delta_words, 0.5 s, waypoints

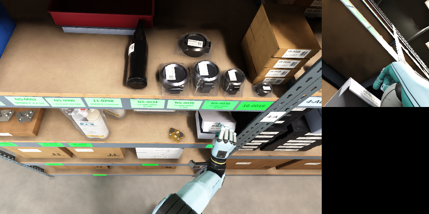R 274 719 324, 13 -19 97, -2 -98 -19, 20, tips 15 13 110, 19 53 108, 6 43 74, -10 40 66, -21 39 60. Camera 1766, 4 88 47, 100 -5 0

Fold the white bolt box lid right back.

R right 1 up 3 away 5 tipaway 2 close 20t503522493i503486492m500500494r500500495l501500495
